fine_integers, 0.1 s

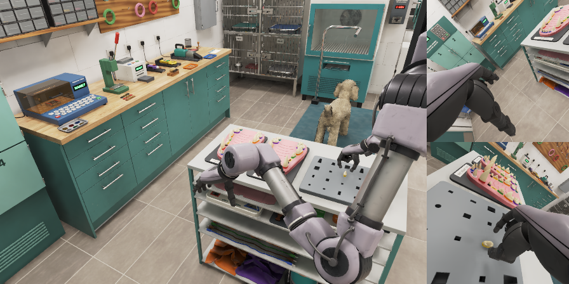R 328 -342 67, 0 3 -100, 100 -2 0, 21, tips 15 21 124, 23 71 126, 5 44 74, -11 40 66, -27 38 59. L 445 380 298, 0 0 -100, -100 0 0, 96, tips 15 12 123, 26 -105 124, 5 -106 125, -16 -106 122, -40 -102 103. Base. Camera -77 859 922, 64 -57 -52, -69 -72 -5
32824,-34171,6653,-22248,-21859,-394,2096,1524,2148,12434,2263,7101,12562,500,4385,7370,-1133,4038,6592,-2703,3754,5945,44457,38026,29757,-22212,22214,1,9600,1501,1198,12309,2592,-10543,12443,500,-10619,12530,-1612,-10633,12168,-3972,-10202,10318,0,0,0

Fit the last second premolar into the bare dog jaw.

32823,-34171,6153,-22250,-21855,-387,1757,1524,2448,12434,2263,6701,12562,500,4386,7380,-1158,4088,6556,-2749,3831,5878,44459,38032,29767,-22209,22212,2,9600,1501,1195,12309,2592,-10540,12444,500,-10617,12530,-1612,-10633,12168,-3972,-10201,10319,-4,-3,-1
